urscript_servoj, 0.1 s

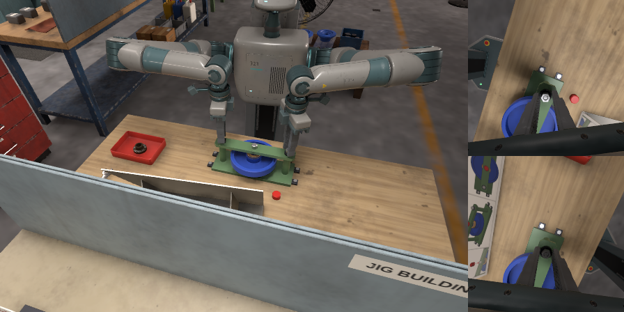R joints 115 35 -94 120 -68 89 -11, 476 -130 132, 0 0 -100, -100 -9 0, 27. L joints 119 31 -102 115 114 -84 13, 505 109 132, 0 0 -100, 92 40 0, 27. Torso joints 572. Base. Camera 1251 55 813, -70 -13 -70, -17 99 -1
servoj([1.9991, 0.6173, -1.6467, 2.1024, -1.1880, 1.5477, -0.1902]) # right
rq_move(201) # right
servoj([2.0731, 0.5453, -1.7739, 1.9988, 1.9831, -1.4605, 0.2259]) # left
rq_move(201) # left
set_torso([0.572])
set_base([0.000, 0.000, 0.0000])

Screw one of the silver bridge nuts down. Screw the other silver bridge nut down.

servoj([1.9373, 0.6203, -1.5665, 2.1025, -1.2085, 1.6059, -0.8139]) # right
servoj([2.1493, 0.5285, -1.8683, 1.9957, 2.0281, -1.3919, 0.8355]) # left
set_torso([0.571])
set_base([0.000, 0.000, -0.0003])
